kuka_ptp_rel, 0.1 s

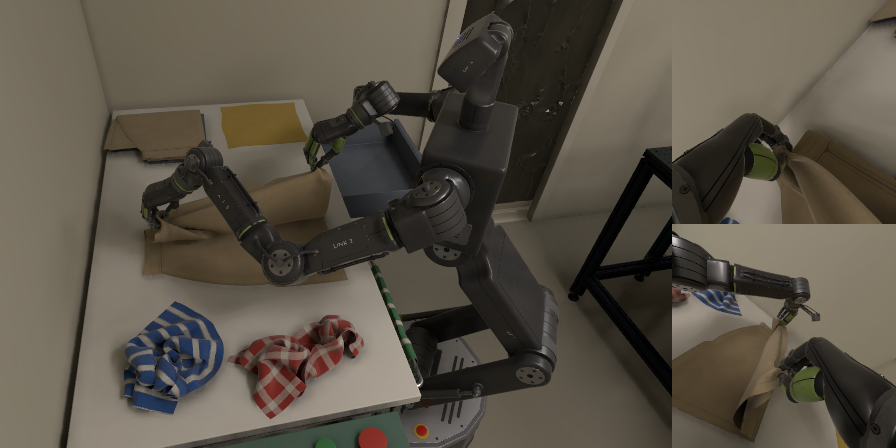R joints 70 19 -59 139 43 -101 60, 353 30 1014, 20 14 -97, 79 57 25, 0, tips 17 51 120, 21 63 126, 3 57 125, -12 52 122, -28 54 110. L joints 59 24 -38 74 20 -83 41, 669 251 904, 8 3 -100, -95 -31 -8, 0, tips 14 -49 120, 23 -61 125, 4 -60 126, -13 -54 122, -28 -55 110. Torso joints 367. Base. Camera 2 1024 1759, 21 -72 -66, -94 -34 6

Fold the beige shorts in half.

R: PTP_REL {A1 -0.08, A2 0.16, A3 0.08, A4 0.01, A5 0.04, A6 0.13, A7 -0.10}
L: PTP_REL {A1 0.06, A2 -0.10, A3 -0.06, A4 -0.15, A5 -0.05, A6 0.02, A7 0.01}
SET_base({forward -5.8, left 8.1, turn_left 0.00})
